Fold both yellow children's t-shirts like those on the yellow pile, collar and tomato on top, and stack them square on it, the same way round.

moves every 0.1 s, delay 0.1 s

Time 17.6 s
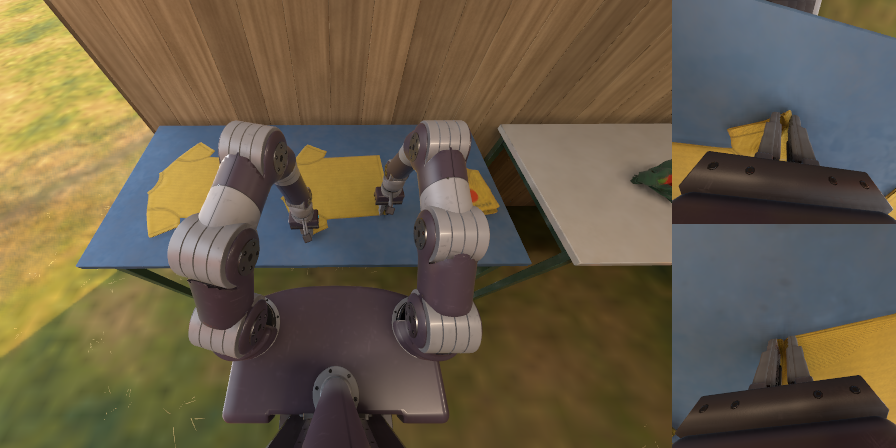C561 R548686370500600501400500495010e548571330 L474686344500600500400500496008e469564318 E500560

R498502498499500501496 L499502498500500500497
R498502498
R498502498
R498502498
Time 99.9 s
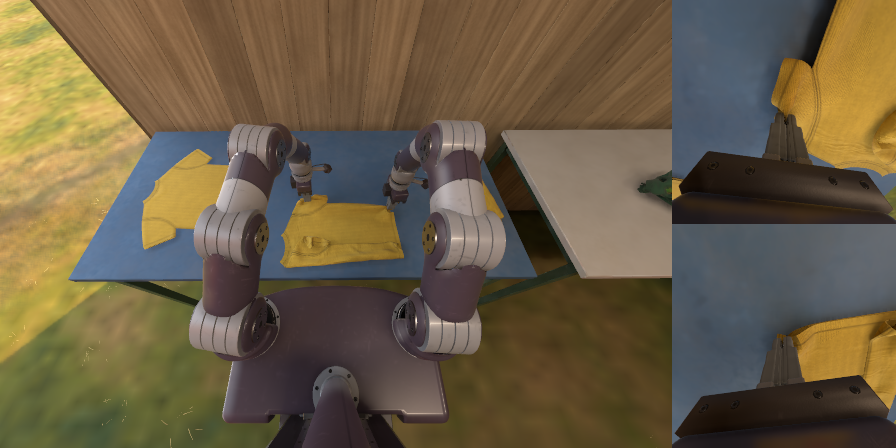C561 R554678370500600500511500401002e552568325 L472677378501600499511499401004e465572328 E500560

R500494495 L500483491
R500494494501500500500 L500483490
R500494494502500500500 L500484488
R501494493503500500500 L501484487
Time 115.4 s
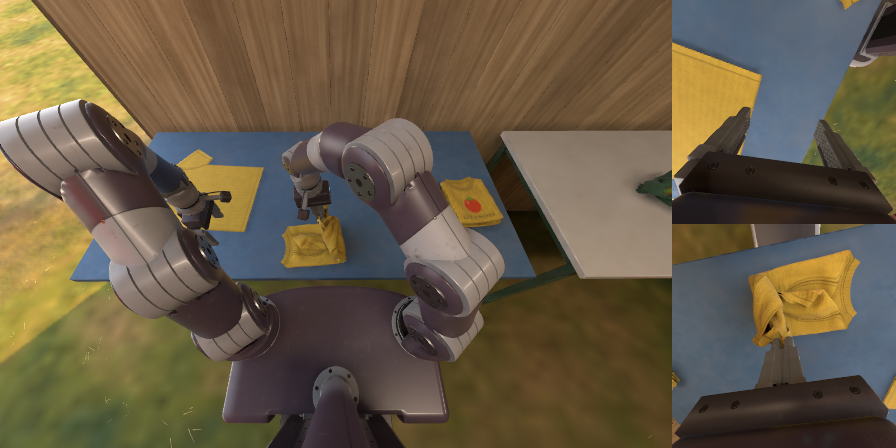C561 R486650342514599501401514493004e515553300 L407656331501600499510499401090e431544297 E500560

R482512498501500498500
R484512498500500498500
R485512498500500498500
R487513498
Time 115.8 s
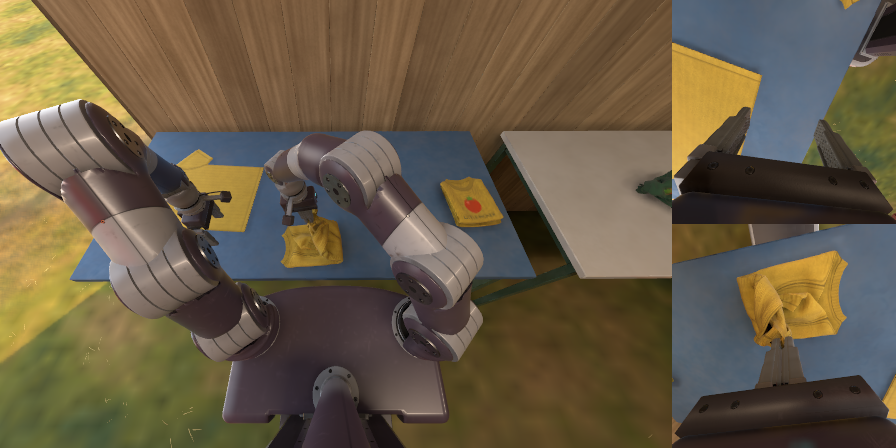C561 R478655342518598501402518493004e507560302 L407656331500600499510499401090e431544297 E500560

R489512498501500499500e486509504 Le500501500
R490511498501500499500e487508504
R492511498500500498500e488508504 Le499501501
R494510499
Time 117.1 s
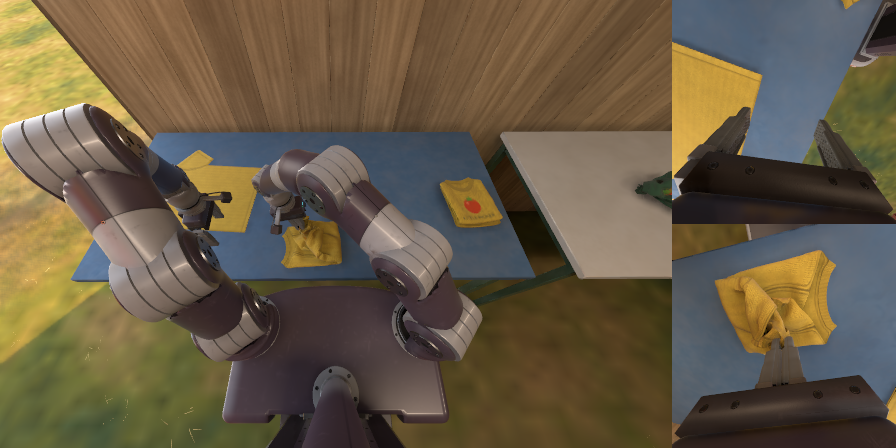C561 R472664341521598501402521493004e501566304 L407657331501600499510499401090e431545296 E500560

hold
hold
hold
R498502499501499499500
R496506499
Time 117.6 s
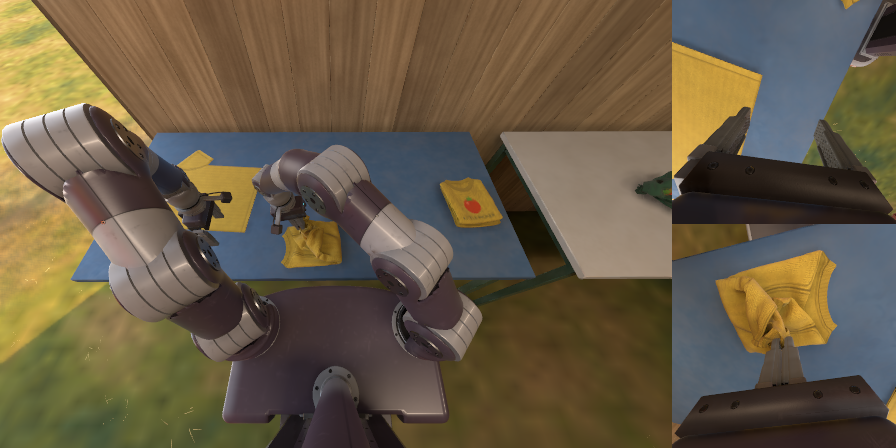C561 R472664341521598502403521493004e500566304 L407657331501600499510499401090e431545296 E500560

R494510498501500498500
R494512498
R495514499500500499500
R496515499500500499500
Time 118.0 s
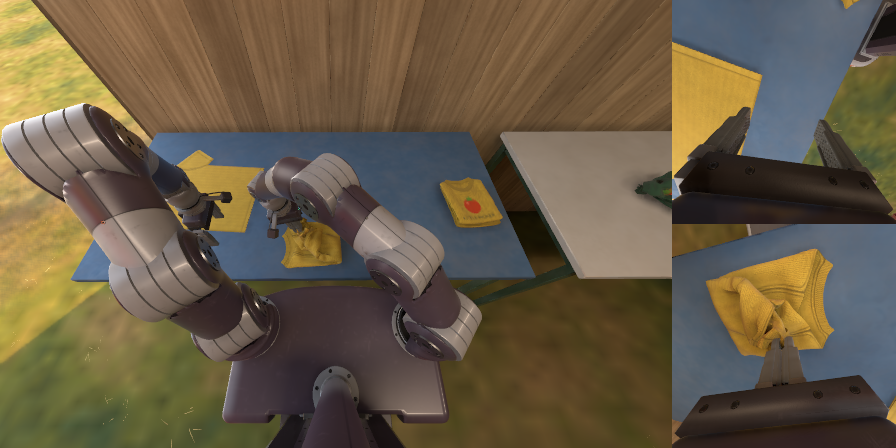C561 R469670341524597502403524493004e497571305 L407657332501600499510499401090e431545296 E500560

R496516499500500498500
R497516498501500498500
R498515499
R499513499
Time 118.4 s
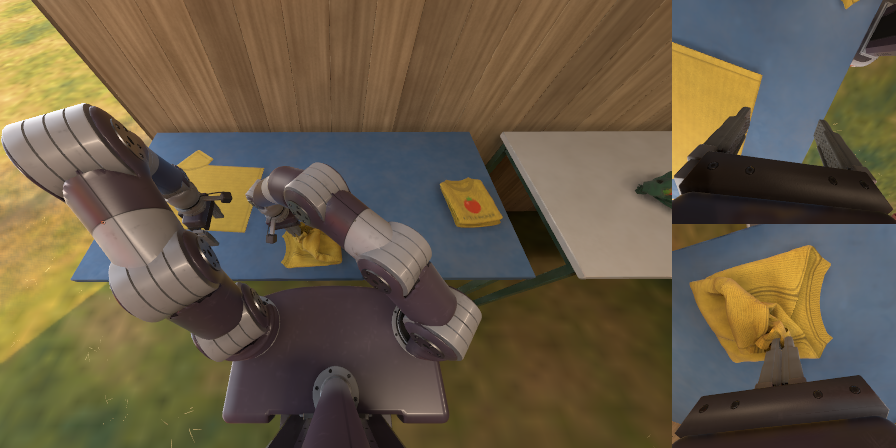C561 R467678341526596503404526493004e494577306 L407657331501600499510499401090e431545296 E500560

R500512499
R501510499
hold
R501501499
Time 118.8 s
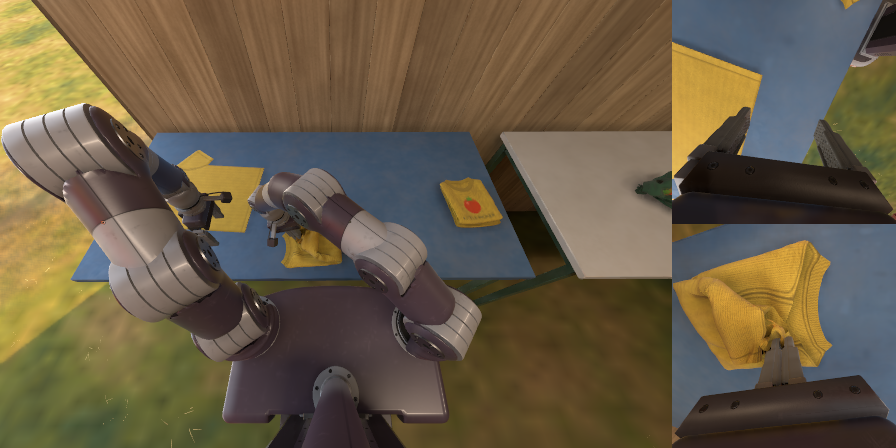C561 R467681341526597503404526493004e493580306 L407657331501600499510499401090e431545296 E500560

hold
hold
R499498499499500500515
R497497499
hold
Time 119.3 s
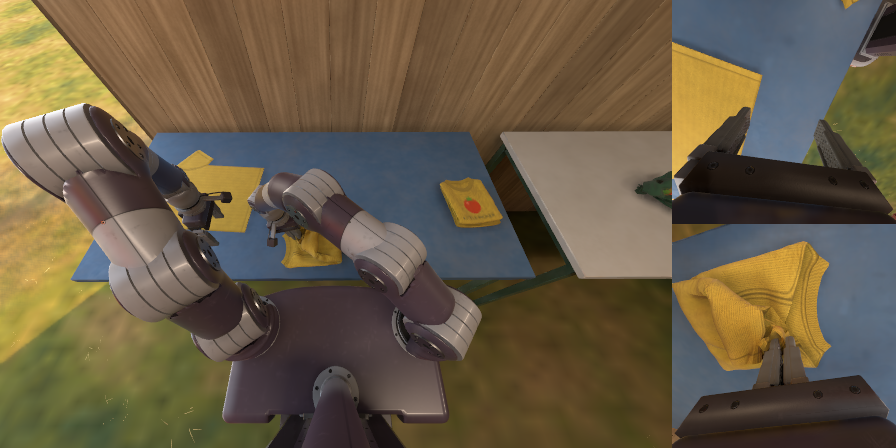C561 R466681341526597502404526493019e492581307 L407657331501600499510499401090e431545296 E500560

R500497499500500500504
R501490499500500502500
R500483499500500505505
R500478499500500507500
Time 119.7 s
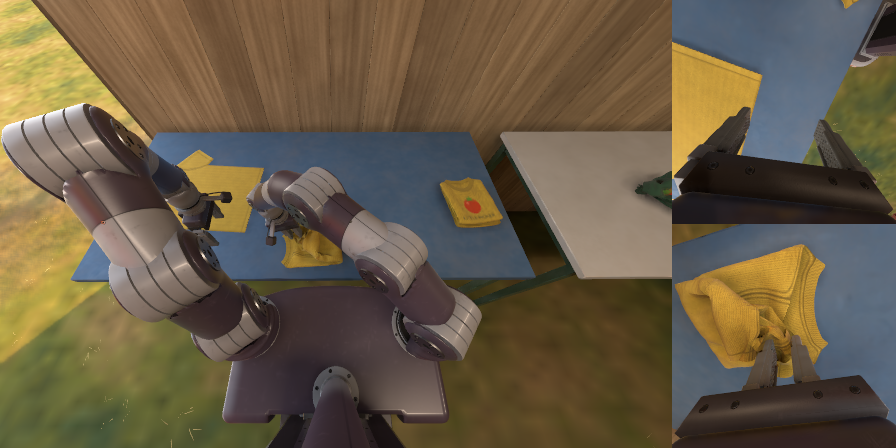C561 R466676341521598502403521493028e494577306 L407657331501600499510499401090e431545296 E500560

R501477499499500507503
R502478500499500507500
R505481501499500506500 L501499499
R513481502500500505500
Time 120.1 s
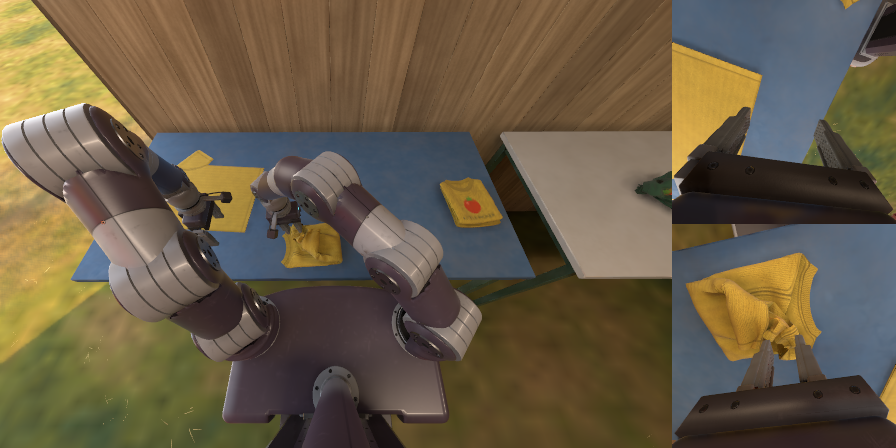C561 R466668341512599501401512492031e500568305 L407657331501600499510499401090e431545297 E500560

R522481503500500504505
R530483504499500504500
R535485504499500505503
R538487504500500505500
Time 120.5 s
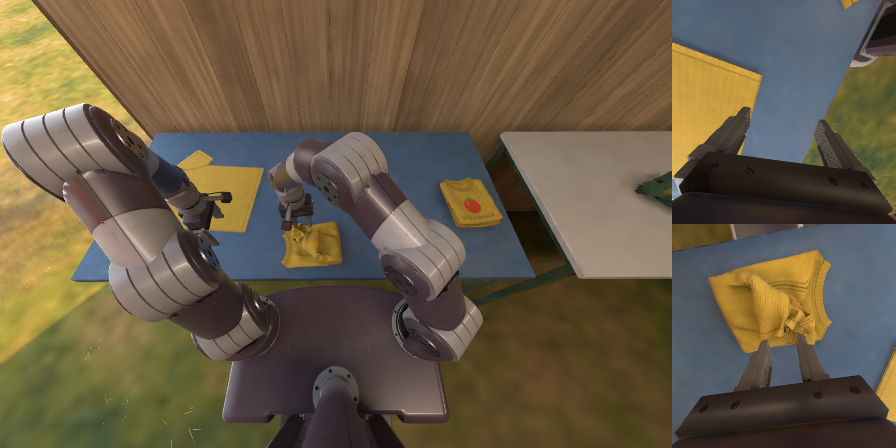C561 R480660343504600500400504492039e510558304 L407657331501600499510499401090e431545296 E500560

R539491503500500504500
R536495501499500503500
R534498499
R533498498500500500500
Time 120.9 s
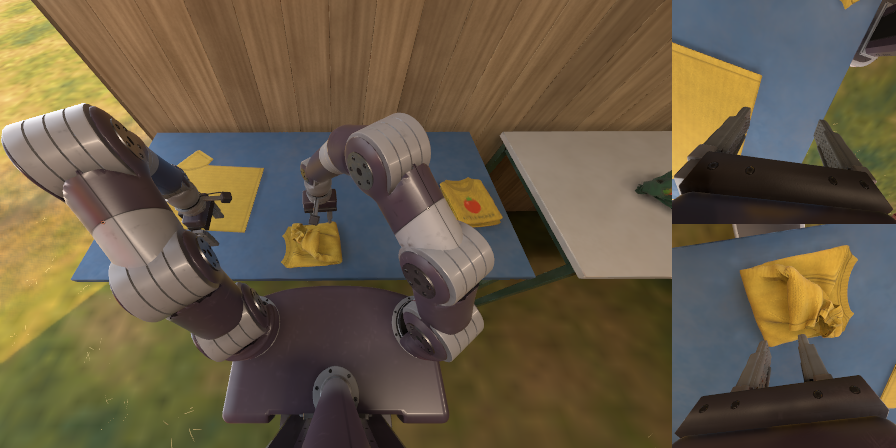C561 R493659344500600499400500492039e520552304 L407657331501600499510499401090e431545296 E500560

R532499497
R531499497
R530499497
R527499496
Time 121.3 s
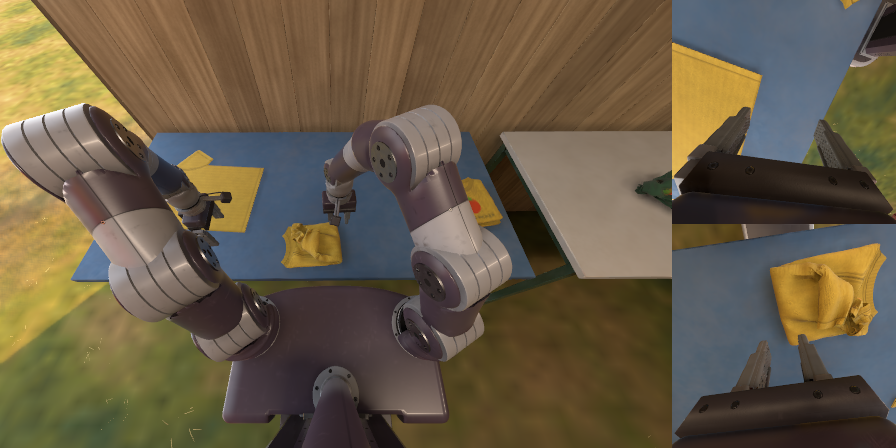C561 R507659343500600500400500492039e528549303 L407657331501600499510499401090e431545297 E500560

R525500496
R522500496
R518499496
R511499497
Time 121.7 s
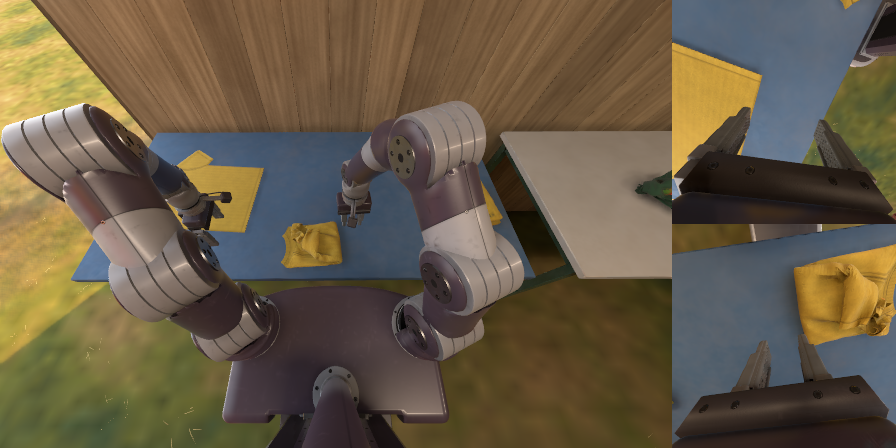C561 R516659342500600500400500492039e532547302 L407657331501600499510499401090e431545297 E500560

hold
hold
hold
R494500499e498505497 Le503504495
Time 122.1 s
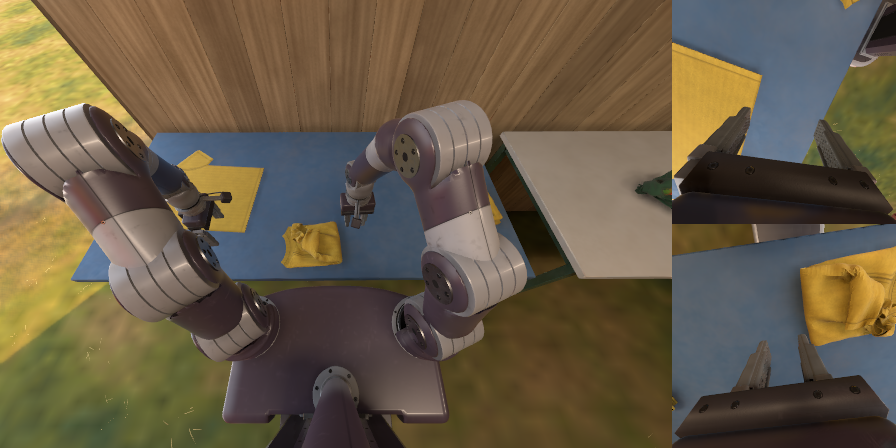C561 R517659342500600500400500492039e533547302 L407657331501600499510499401090e431545296 E500560

R487501499500501500500
R482503499
R479504501
R477506500500501500500
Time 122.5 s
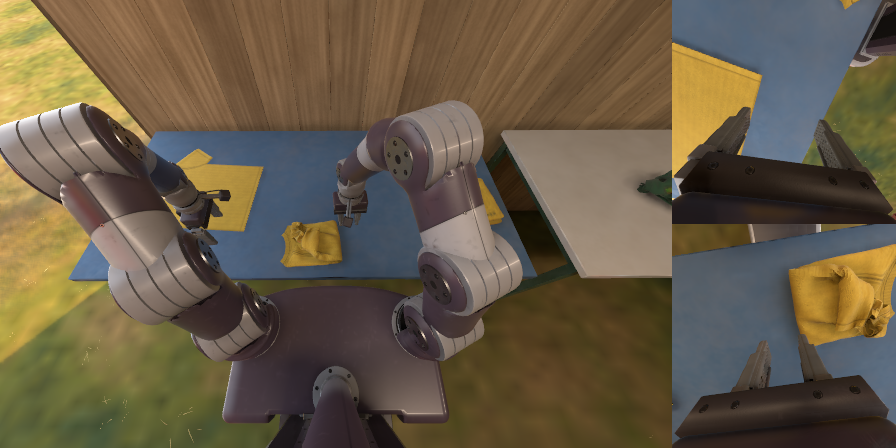C561 R509658342501600499400501493039e529548302 L407655332500600499510499401090e432544295 E500560

R475506500
R475507499501501501500
R475509500
R475509500500501501500
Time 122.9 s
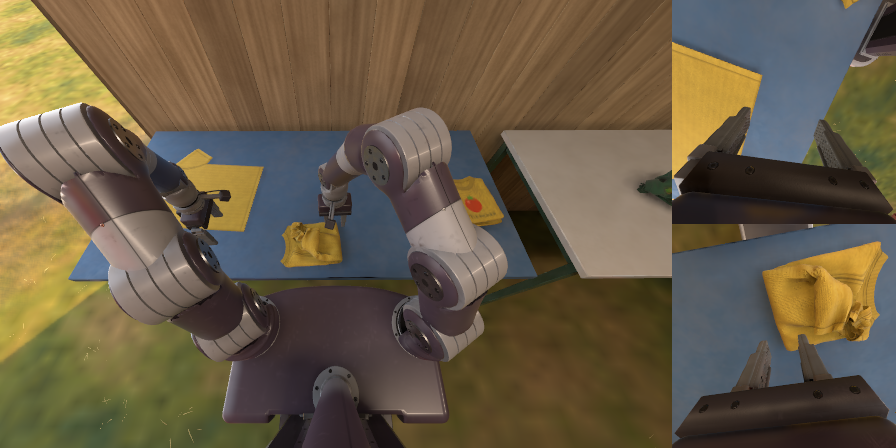C561 R498662342501600500400501494039e522552304 L407655331500600499510499401090e432544295 E500560

R476510500
R478510500500501501500
R481510500
R484509499501501500500
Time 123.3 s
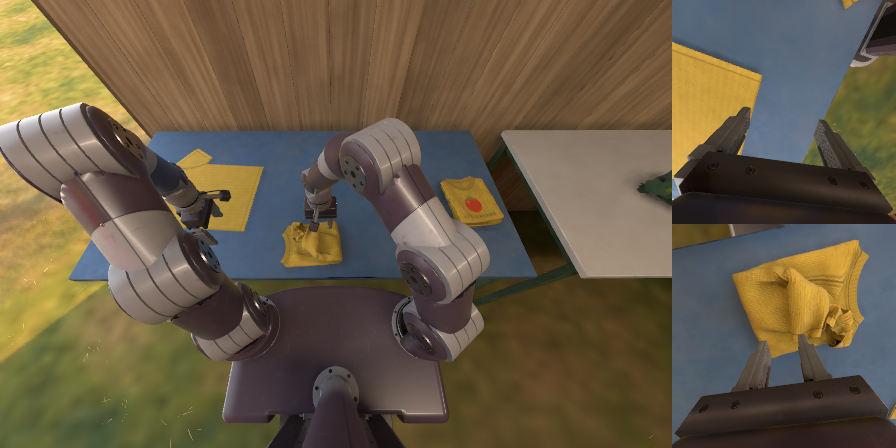C561 R488667342500600499400500496039e515557306 L407655331500600499510499401090e432544295 E500560

R487508499
R493504499
R499501500500500501500
R501499500
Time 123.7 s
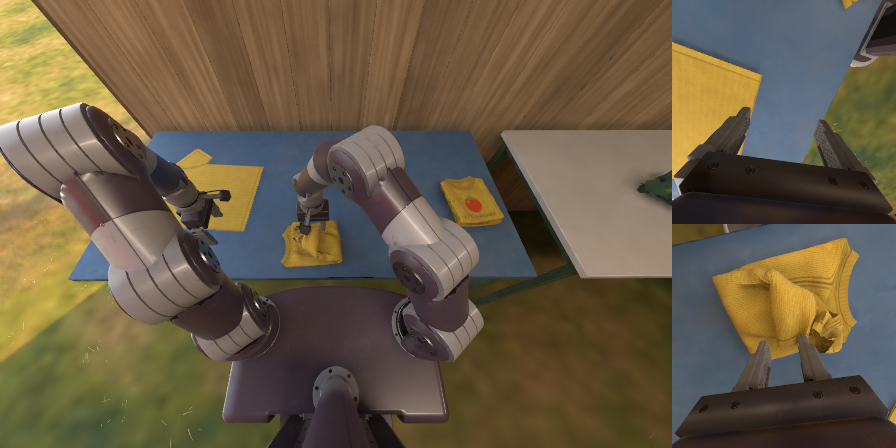C561 R484669343501600500400501496039e513559307 L407655331501600499510499401090e432544295 E500560

hold
R501499499500500500506
R500503499
R500508499
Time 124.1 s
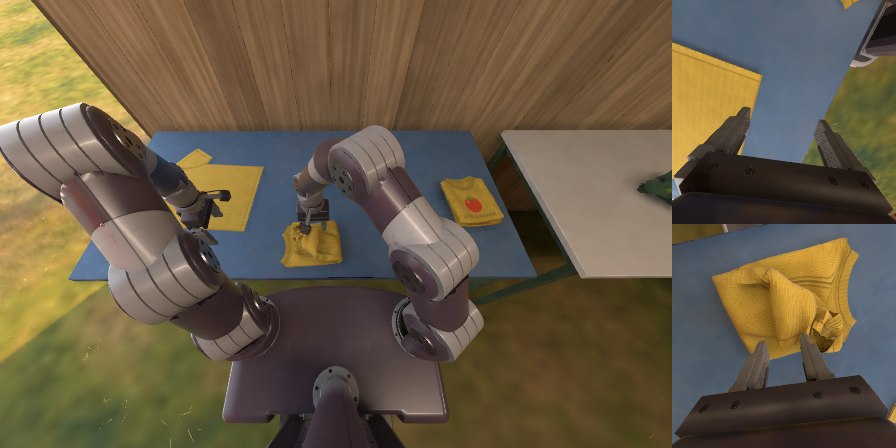C561 R484670343500600500400500497045e512560307 L407655331501600499510499401090e432544295 E500560

R500512499
R500513499
R500513499501500501500
R500514499
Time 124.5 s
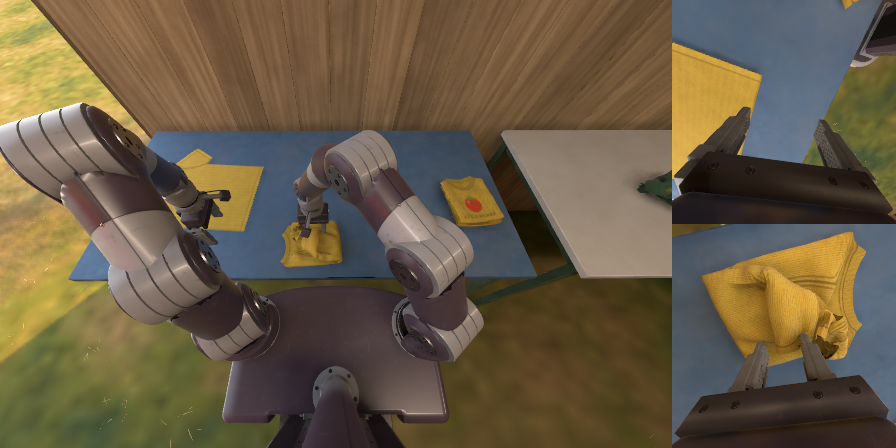C561 R484675343500600500400500497045e511563309 L407655331501600499510499401090e432544295 E500560

R500513498
R500509499
R501505499
hold
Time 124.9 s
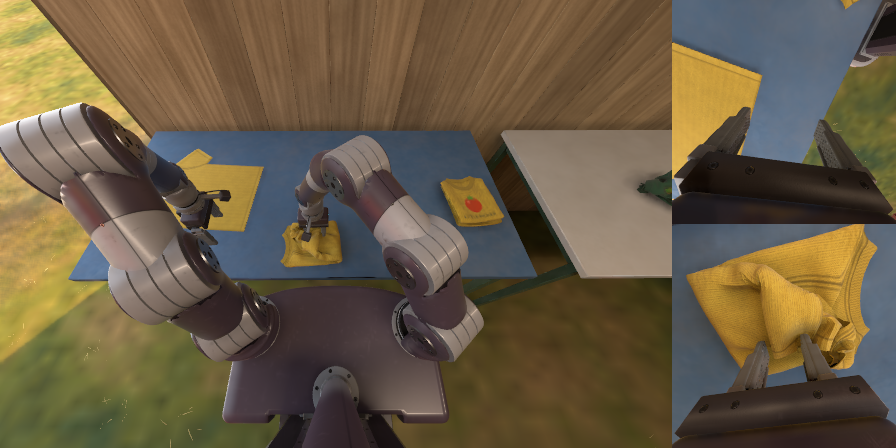C561 R483680342500600500400500496045e509566310 L407655331501600499510499401090e432544295 E500560

hold
R501499499500500500490
R501499499500500500490
R501499499500500500503
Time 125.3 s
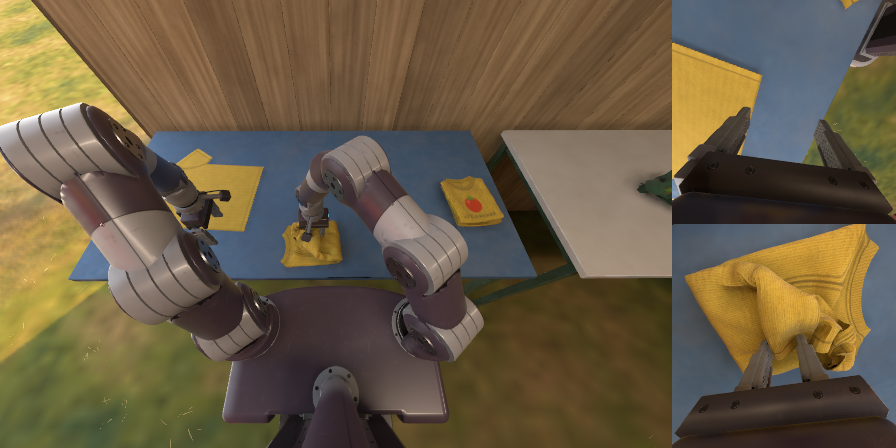C561 R484680342500600500400500497038e509566310 L407655331501600499510499401090e432544295 E500560

hold
R501499499500500500490
R500499499500500500490
R500499500500500500503
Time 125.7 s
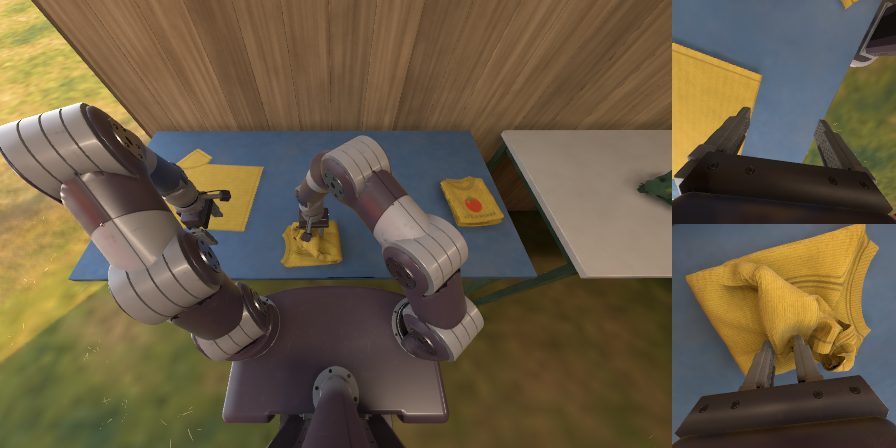C561 R483680342500600500400500497028e509566310 L407655331501600499510499401090e432544295 E500560

hold
hold
R501500499500500501490
R501500499500500501490
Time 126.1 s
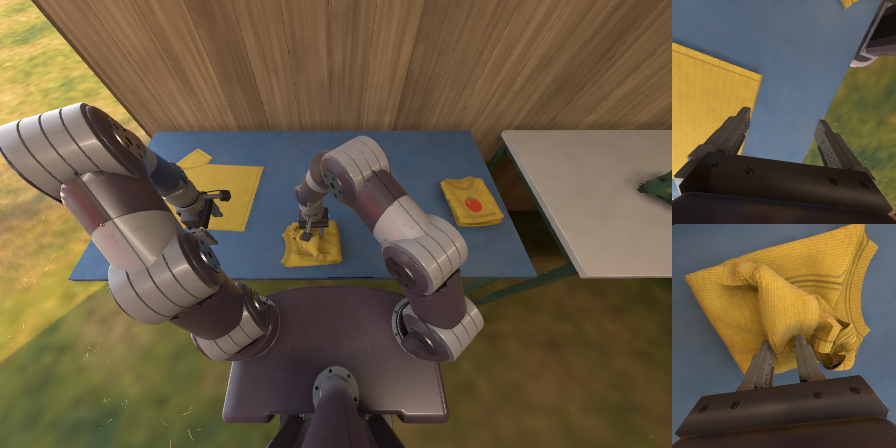C561 R483680343500600500400500497022e510566310 L407655331501600499510499401090e432544295 E500560

R501499499500500500504
hold
hold
hold
R501500499501500500490
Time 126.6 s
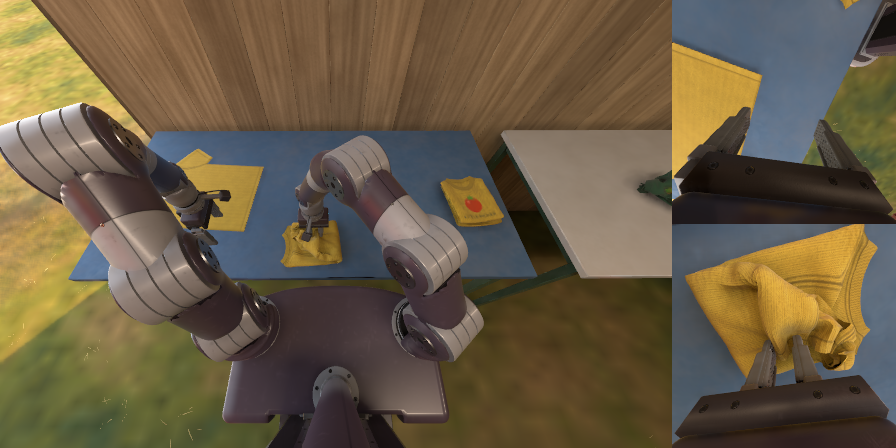C561 R483680342500600500400500497026e510566310 L407655331501600499510499401090e432544295 E500560

R501500499501500500490
R501499499500500500500
R501499499500500500503
R501499499500500500495
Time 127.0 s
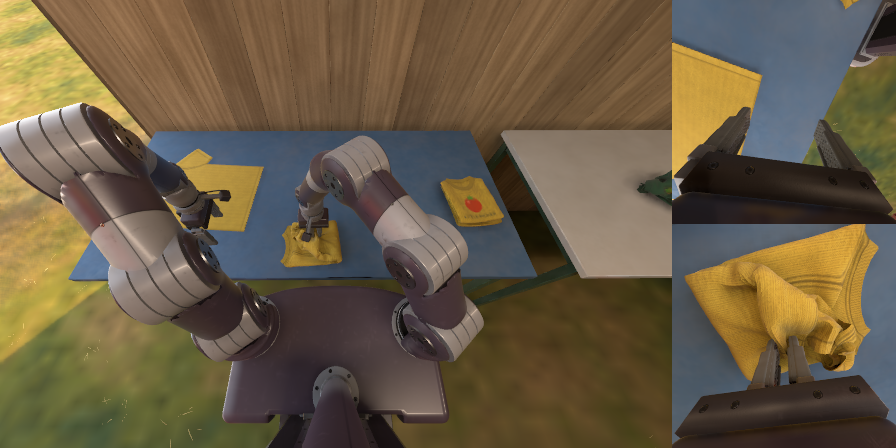C561 R483680342500600500400500496018e509566310 L407655331501600499510499401090e432544295 E500560

R501499499500500500491
hold
R501500499500500500503
R501500499500500500497
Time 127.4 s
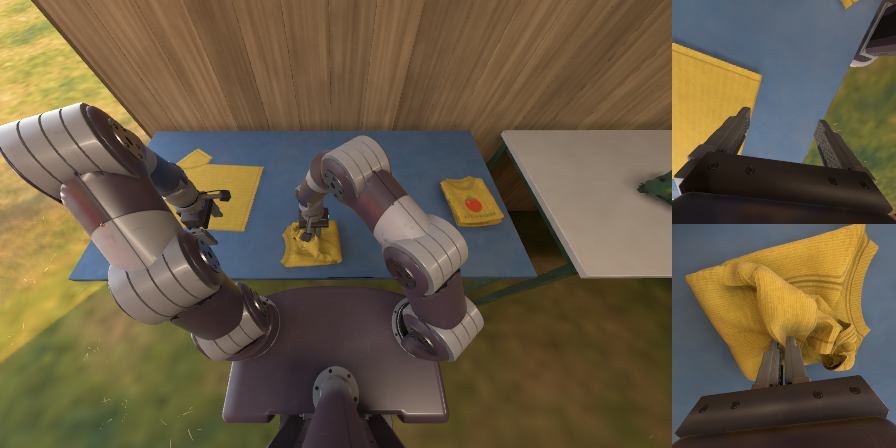C561 R484680342500600500400500496013e509566310 L407655331501600499510499401090e432544295 E500560

hold
hold
R500499499500500501504
R501499499500500501495
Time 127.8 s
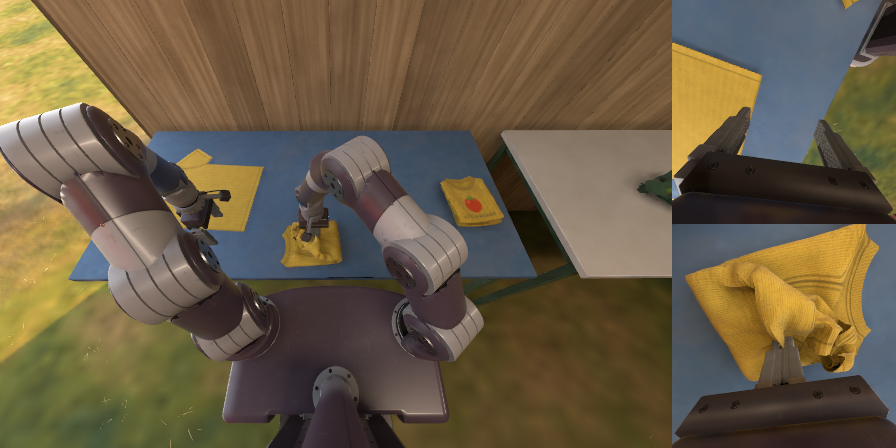C561 R483680342500600500400500497007e510566310 L407655331501600499510499401090e432544295 E500560

R501499499500500500500
hold
hold
hold
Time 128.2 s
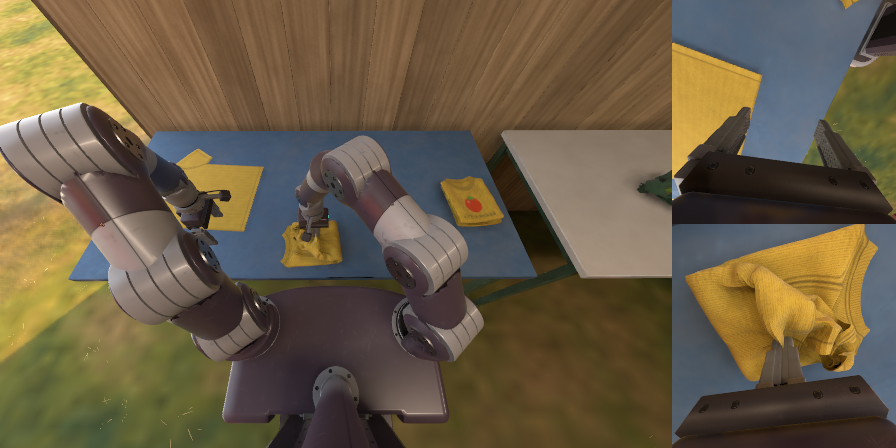C561 R483680342500600500400500497003e510566310 L407655331501600499510499401090e432544295 E500560

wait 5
R501496499500498500500
R500492498500496500500
R499489497500495500500
R499487497500495500500
R499488497500495500500
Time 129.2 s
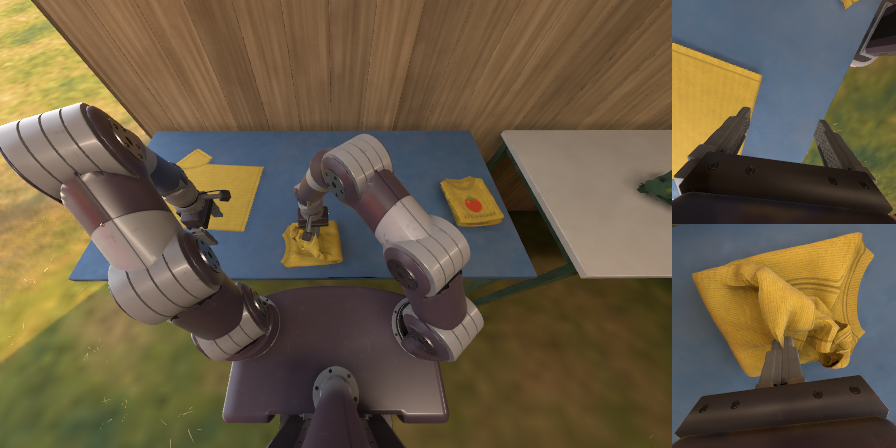C561 R483676342500600500400500491003e510563308 L407655331501600499510499401090e432544295 E500560

R500490497500496500500
R500494498
R500497499500499500500
hold
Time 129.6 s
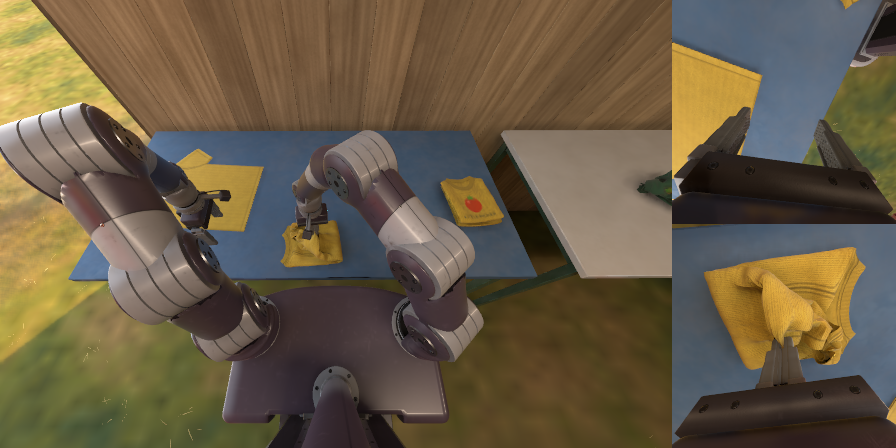C561 R482673341500600500401500486003e511562307 L407655331501600499510499401090e432544295 E500560

R501500499
hold
hold
hold
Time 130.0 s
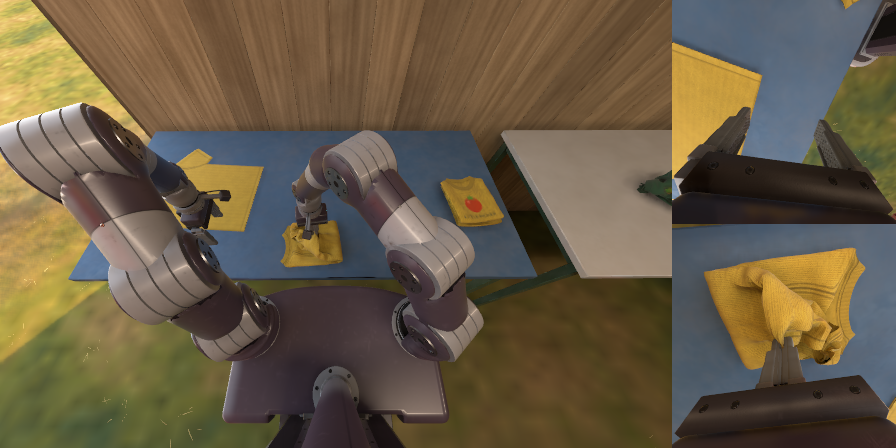C561 R482673341500600500401500486003e511562307 L407655331501600499510499401090e432544295 E500560

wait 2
R500497497500497500500
R499494496500493500500
R498492495500491500500
R498491494500490500500
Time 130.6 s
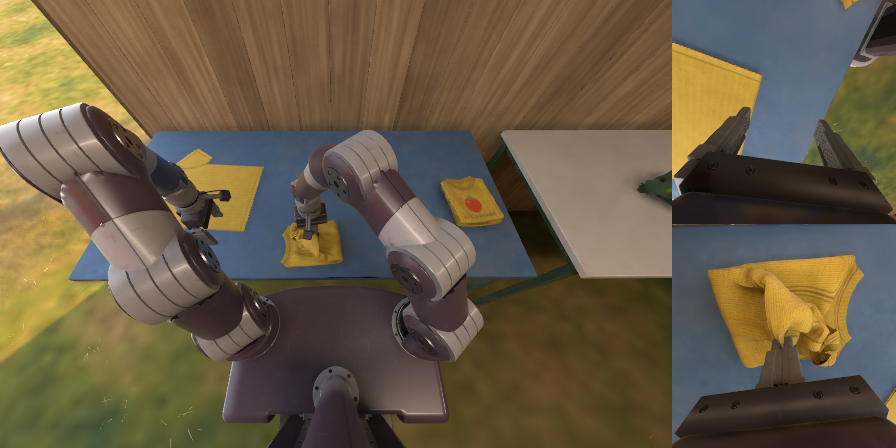C561 R482671340500600500403500478003e511560306 L407655331501600499510499401090e432544295 E500560

R497491494500488500500
R496491494500487500500
R495492493500487500500
R495493492500487500500
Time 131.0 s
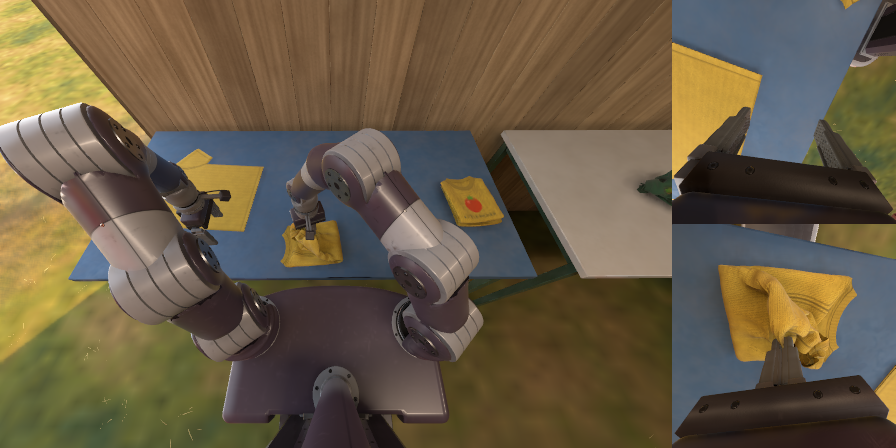C561 R480668338500600500408500460003e510558303 L407655331501600499510499401090e432544295 E500560

R494494492499486500500
R493495492499485500500
R493496491500484501500
R492497490500484501500
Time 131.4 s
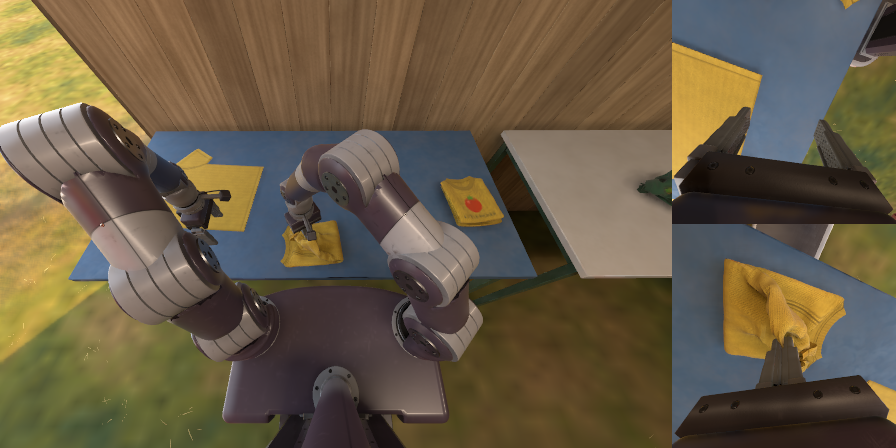C561 R476666334500600500421500438003e509557301 L407655331501600499510499401090e432544295 E500560

R492498489500484500500
R492498490500484500500
R492499490500483500500
R492500489500483500500
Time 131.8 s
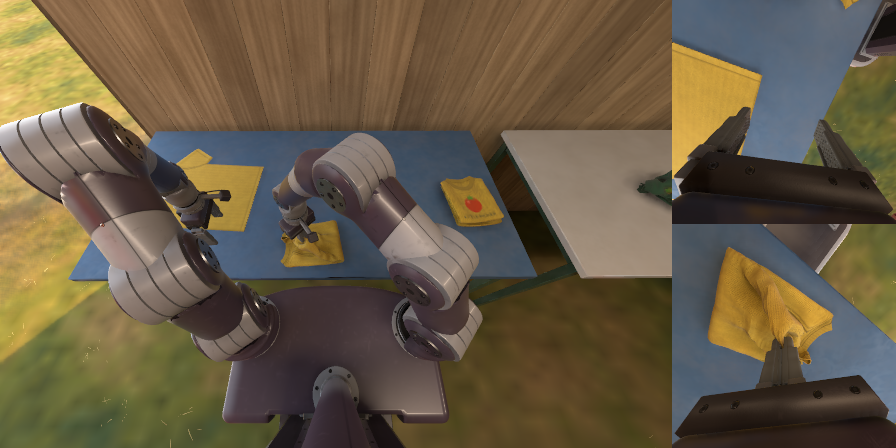C561 R472666330501600500439500421003e507557299 L407655331501600499510499401090e432544295 E500560

R492502489500484501500
R493503489500484501500
R493505490500484500500
R493506490500485500500
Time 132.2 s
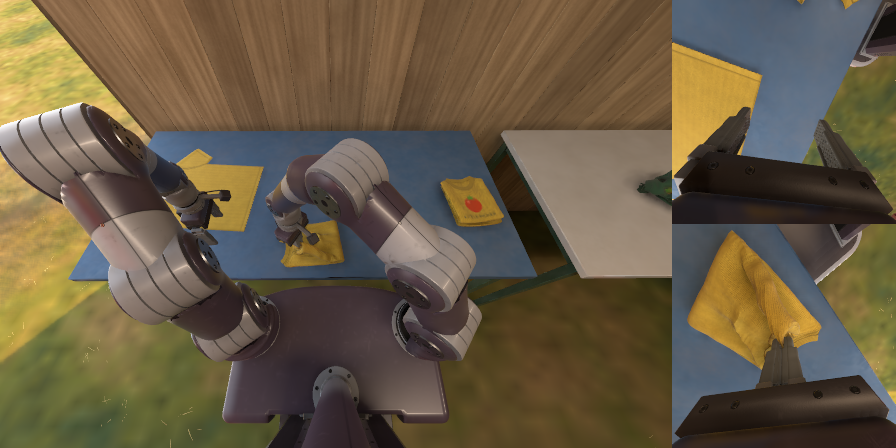C561 R469667326500600500457500410003e505558297 L407655332500600499510499401090e432544295 E500560

R494506491500486500500
R495506491500486501500
R496506492500486501500
R496507493500487500500
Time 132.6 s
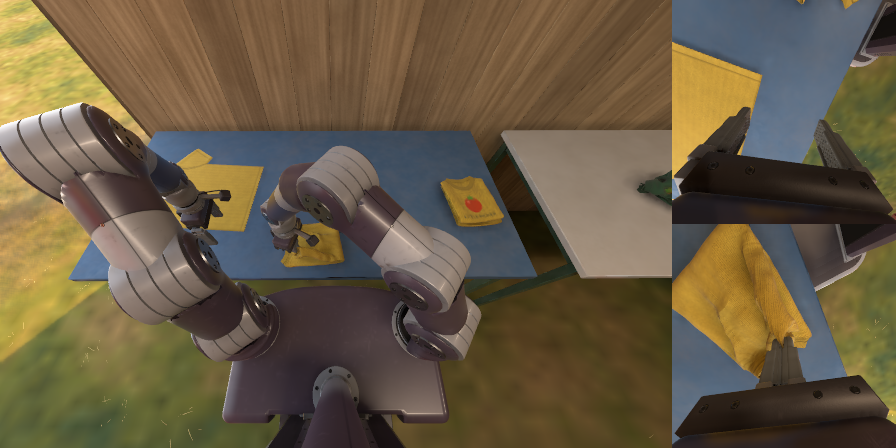C561 R466670322500600500477500403003e502560296 L407655332501600499510499401090e432544295 E500560

R496507494500489500500
R497507494500490500500
R498507495500490500500
R499506496500492500500
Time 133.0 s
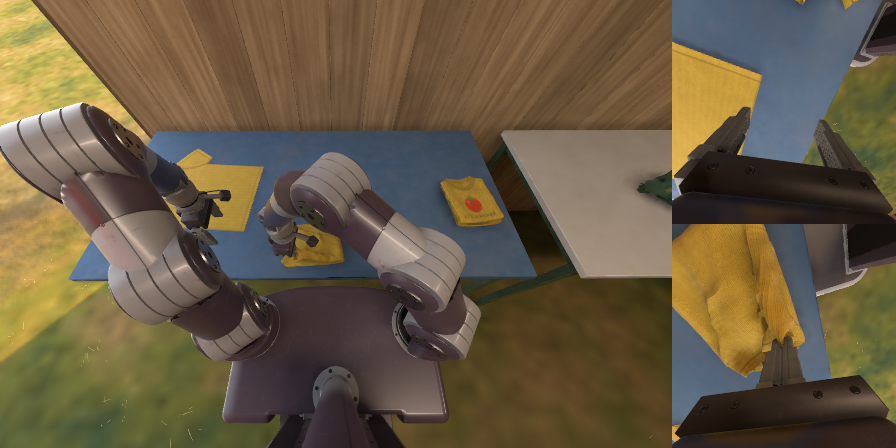C561 R465674320500600500493500400003e500562295 L407655332501600499510499401090e432544295 E500560

R500503497500495501500
hold
R501499499500500500500
hold
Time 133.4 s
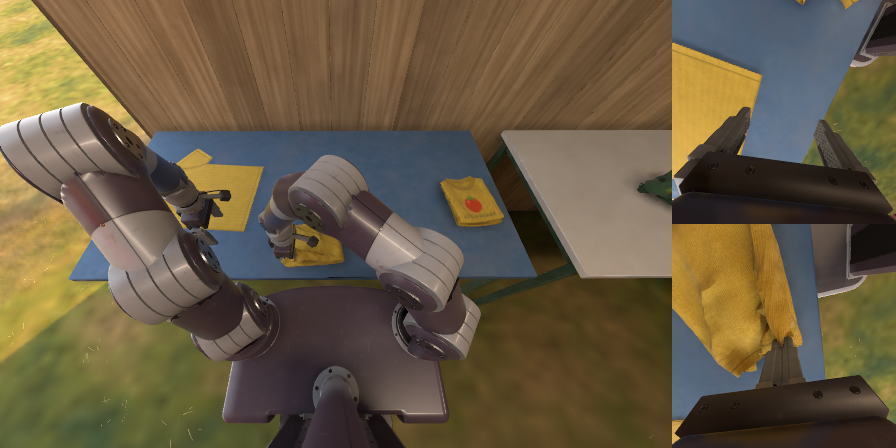C561 R464675320500600500497500400003e499563295 L407655332501600499510499401090e432544295 E500560

hold
R500501498500499500500
R500503496500498500500
R500505495500498500500
